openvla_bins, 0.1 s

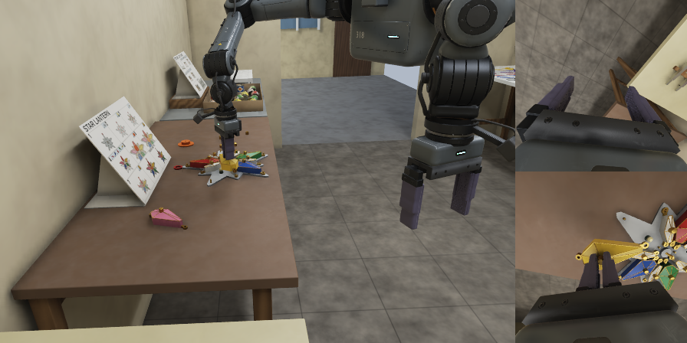R -95 -54 1221, 4 92 39, -44 -34 83, 12. L 282 64 594, 3 92 39, -93 17 -32, 94. Base. Camera 545, -4 -92 -39

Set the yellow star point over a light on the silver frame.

124 120 148 128 131 129 0 128 128 128 128 128 128 255 128 128 128
